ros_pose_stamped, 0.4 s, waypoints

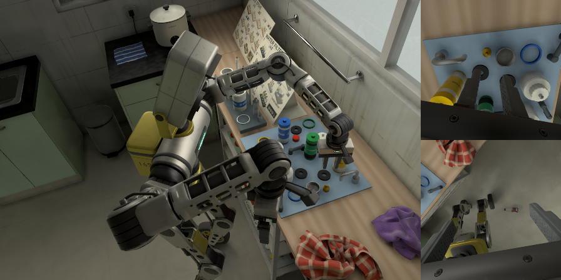R 368 -269 479, 0 0 -100, 0 -100 0, 110. L 539 139 186, 0 0 -100, -98 -22 0, 30. Base. Camera 412 -639 1158, -26 63 -74, 96 26 -12
right_pose: {position: {x: 0.3681, y: -0.2694, z: 0.4793}, orientation: {x: 1.000, y: 0.000, z: 0.001, w: 0.000}}
right_gripper: {position: 0.1100}
left_pose: {position: {x: 0.5387, y: 0.1386, z: 0.1858}, orientation: {x: -0.781, y: 0.625, z: -0.001, w: 0.002}}
left_gripper: {position: 0.0303}
base: {forward: 0.0000, left: 0.0000, turn_left: 0.000}

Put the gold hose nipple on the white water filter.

right_pose: {position: {x: 0.3681, y: -0.2696, z: 0.4791}, orientation: {x: 1.000, y: 0.000, z: 0.000, w: 0.000}}
left_pose: {position: {x: 0.5591, y: 0.1470, z: 0.1586}, orientation: {x: -0.824, y: 0.566, z: -0.003, w: 0.002}}
